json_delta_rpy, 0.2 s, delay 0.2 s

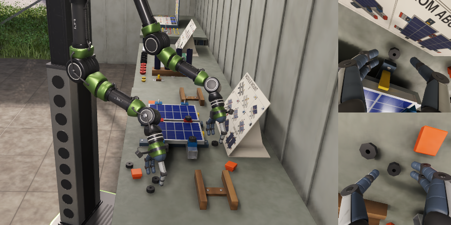R 431 -329 29, 0 0 -100, -73 68 0, 69, tips 0 -44 146, 12 44 146, -12 42 147. L 589 53 49, 0 0 -100, 68 -74 0, 69, tips 0 43 145, 12 -43 146, -12 -43 146. Base. Camera 815 -1478 845, -26 87 -41, 95 31 5

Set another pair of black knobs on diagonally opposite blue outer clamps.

{"left": {"position": {"x": -0.6, "y": -0.3, "z": -1.1}}}
